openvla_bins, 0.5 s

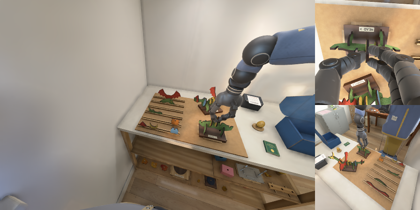R 342 75 594, -1 76 65, -96 -20 21, 0, tips 0 -12 176, 15 10 177, -15 10 178. Base. Camera 581, 0 -77 -64

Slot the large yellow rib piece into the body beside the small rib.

128 132 131 128 128 128 0 128 128 128 128 128 128 128 128 128 128 128 128
